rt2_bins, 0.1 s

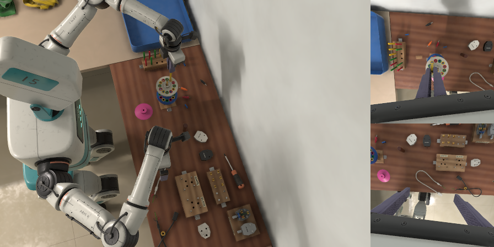R 410 -200 311, 0 0 -100, 0 -100 0, 128. L 520 195 272, 0 -1 -100, 30 -95 1, 7. Base. Camera 366 -513 1514, 12 34 -93, 98 -19 6

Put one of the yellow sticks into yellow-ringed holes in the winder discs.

0 128 128 128 128 128 128 0 128 128 123 128 128 128 255 128 128 128
